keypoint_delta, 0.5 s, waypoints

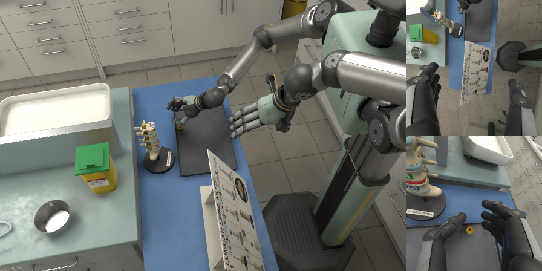R -170 1102 972, -74 63 23, -8 -42 90, 26, tips 0 -24 144, 23 23 147, 0 20 146, -23 20 146. L 121 733 586, -28 93 23, 96 25 13, 126, tips 0 76 145, 23 -74 147, 0 -74 147, -23 -74 147. Base. Camera 1274, -3 79 61, 100 4 0

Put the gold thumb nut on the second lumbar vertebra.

R506605532501502512505496519t500500501i500499500m500501500r500501500 L500500500 B500500500
